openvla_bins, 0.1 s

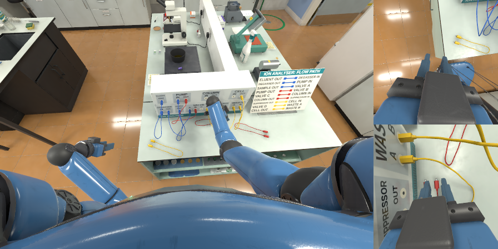R 270 -49 957, 55 34 76, 19 84 -51, 28. L -386 101 685, 11 1 99, 97 19 -11, 30. Base. Camera 1669, 0 -50 -87

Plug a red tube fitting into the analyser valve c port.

127 129 129 129 130 130 77 128 128 128 128 128 128 80 128 128 128
